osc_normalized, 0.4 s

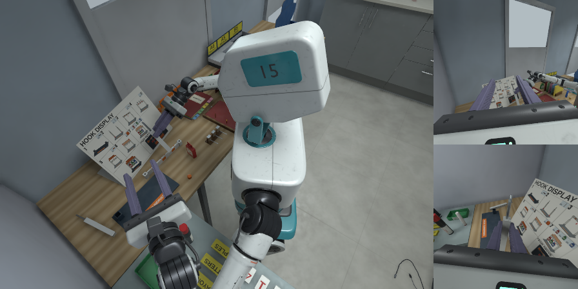R 509 -141 239, 52 69 -50, 71 -68 -20, 19. L 358 208 518, 58 -81 -7, -80 -59 14, 60. Base. Camera 106 470 1012, 13 -59 -79, -99 -15 -5

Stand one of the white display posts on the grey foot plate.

[0.000, 0.373, -0.095, 0.110, -0.353, 0.262, 1.00, 0.000, 0.000, 0.000, 0.000, 0.000, 0.000, 0.06, 0.000, 0.000, 0.000]
